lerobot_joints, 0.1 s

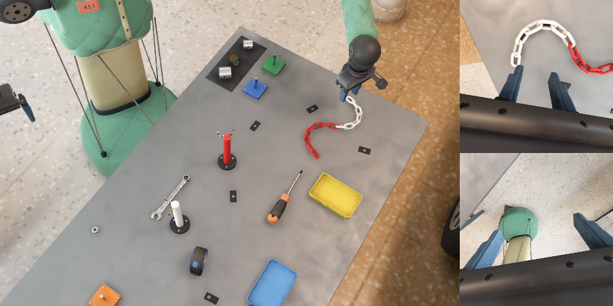R joints -7 124 21 129 124 -78 44, 525 -367 337, 0 0 -100, 0 -100 0, 110. L joints 99 76 -103 101 -89 85 -149, 707 588 90, 0 0 -100, 12 -99 0, 41. Torso joints 623. Base. Camera 1349 -172 1397, -42 22 -88, 45 89 1
{"right_j1.pos": -6.5, "right_j2.pos": 123.8, "right_j3.pos": 20.7, "right_j4.pos": 128.9, "right_j5.pos": 123.8, "right_j6.pos": -78.2, "right_j7.pos": 43.6, "right_grip.pos": 100, "left_j1.pos": 99.2, "left_j2.pos": 76.4, "left_j3.pos": -103.1, "left_j4.pos": 101.1, "left_j5.pos": -88.6, "left_j6.pos": 85.0, "left_j7.pos": -148.9, "left_grip.pos": 37, "t1.pos": 622.9, "forward.pos": 0.0, "left.pos": 0.0, "turn_left.pos": 0.0}

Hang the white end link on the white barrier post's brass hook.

{"right_j1.pos": -6.4, "right_j2.pos": 123.9, "right_j3.pos": 20.8, "right_j4.pos": 128.6, "right_j5.pos": 124.1, "right_j6.pos": -78.5, "right_j7.pos": 43.4, "right_grip.pos": 100, "left_j1.pos": 99.5, "left_j2.pos": 78.3, "left_j3.pos": -105.0, "left_j4.pos": 100.1, "left_j5.pos": -89.0, "left_j6.pos": 83.6, "left_j7.pos": -151.2, "left_grip.pos": 37, "t1.pos": 618.1, "forward.pos": 0.0, "left.pos": 0.0, "turn_left.pos": 0.0}
